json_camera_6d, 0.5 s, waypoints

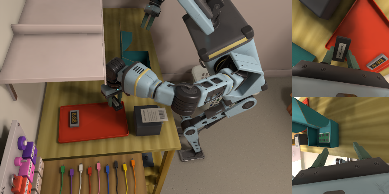R -3 -400 1390, -39 89 25, -34 -39 85, 80. L -145 22 1136, -9 66 75, -81 38 -44, 39. Base. Camera 936, 9 -66 -74
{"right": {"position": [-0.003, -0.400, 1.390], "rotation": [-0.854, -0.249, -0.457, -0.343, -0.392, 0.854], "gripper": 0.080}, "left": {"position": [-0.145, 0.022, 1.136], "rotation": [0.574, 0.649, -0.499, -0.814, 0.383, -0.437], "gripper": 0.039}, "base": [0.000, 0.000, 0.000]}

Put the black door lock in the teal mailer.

{"right": {"position": [-0.003, -0.400, 1.390], "rotation": [-0.854, -0.249, -0.457, -0.343, -0.392, 0.854], "gripper": 0.080}, "left": {"position": [0.032, -0.043, 1.143], "rotation": [0.272, 0.741, -0.614, -0.958, 0.149, -0.245], "gripper": 0.029}, "base": [0.000, 0.000, 0.000]}
